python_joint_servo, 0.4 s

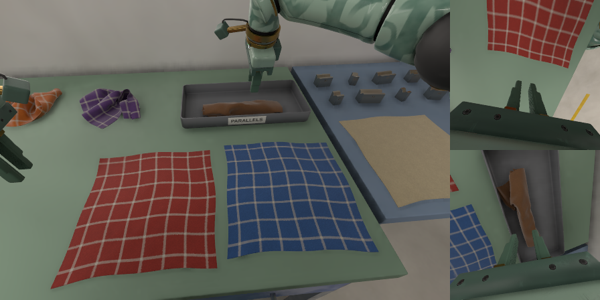R joints 113 15 -102 58 -114 94 -75, 681 -127 986, 24 -1 -97, 97 -1 24, 30. L joints 134 68 -112 121 -112 111 -75, 423 316 1000, 0 0 -100, -100 0 0, 16. Torso joints 251. Base. Head -5 48. Camera 182 -7 1283, 67 -6 -74, -9 -100 0
right.servo_j([1.978, 0.262, -1.772, 1.010, -1.993, 1.645, -1.312])
right.gripper.move(0.030)
left.servo_j([2.344, 1.188, -1.961, 2.107, -1.949, 1.934, -1.316])
left.gripper.move(0.016)
torso.move(0.251)
base.move(0.000, 0.000, 0.000)
head.move(-0.088, 0.838)

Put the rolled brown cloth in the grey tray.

right.servo_j([1.978, 0.114, -1.769, 0.949, -1.997, 1.664, -1.238])
left.servo_j([2.344, 1.188, -1.962, 2.107, -1.949, 1.933, -1.317])
